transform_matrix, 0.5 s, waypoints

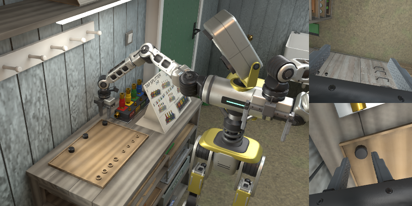R 26 -697 889, 0 0 -100, 5 100 0, 41. L 381 135 1311, 0 0 -100, 0 100 0, 110. Base. Camera 1250 156 1857, -78 -35 -51, -44 89 6
right matrix: -0.999 0.046 -0.003 0.026 0.046 0.999 0.001 -0.697 0.003 0.001 -1.000 0.889; gripper: 0.041
left matrix: -1.000 -0.001 0.001 0.381 -0.001 1.000 -0.001 0.135 -0.001 -0.001 -1.000 1.311; gripper: 0.110
base: 0.000 0.000 0.000

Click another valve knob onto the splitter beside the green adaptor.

right matrix: -0.999 0.046 -0.003 0.029 0.046 0.999 0.001 -0.696 0.003 0.001 -1.000 0.848
